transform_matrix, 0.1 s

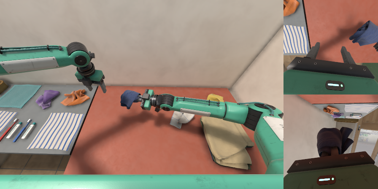R 576 54 1050, 34 92 -20, -92 28 -26, 4. L 551 232 1145, 10 -2 -99, -19 -98 0, 69. Base. Head 0 48. Camera 135 1 1571, 67 0 -75, 0 -100 0
right matrix: 0.183 -0.923 0.338 0.576 -0.272 0.283 0.920 0.054 -0.945 -0.261 -0.199 1.050; gripper: 0.004
left matrix: 0.977 -0.188 0.098 0.551 -0.187 -0.982 -0.022 0.232 0.101 0.003 -0.995 1.145; gripper: 0.069
base: 0.000 0.000 0.000
head: -0.001 0.839

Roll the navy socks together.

right matrix: 0.181 -0.923 0.338 0.576 -0.271 0.283 0.920 0.054 -0.945 -0.259 -0.199 1.050; gripper: 0.000
left matrix: 0.974 -0.205 0.097 0.552 -0.204 -0.979 -0.024 0.231 0.100 0.004 -0.995 1.145; gripper: 0.072
base: 0.000 0.000 0.001
head: -0.003 0.839
